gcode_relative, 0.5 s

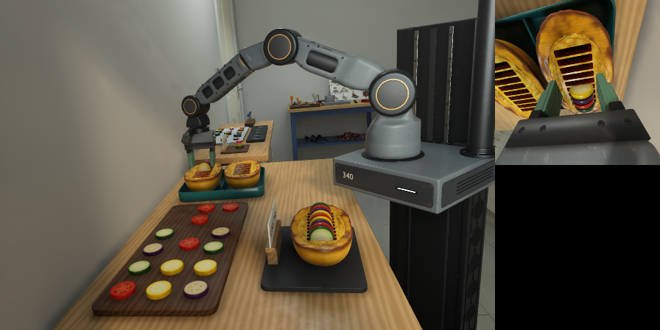R 391 -483 949, 3 3 -100, 78 -62 1, 58. Base. Camera 902 586 1253, -52 -81 -27, -82 56 -10

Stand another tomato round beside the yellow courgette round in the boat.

G91 G1 X62.7 Y105.0 Z16.8 A16.1 B-12.3 C-1.8 S58.2
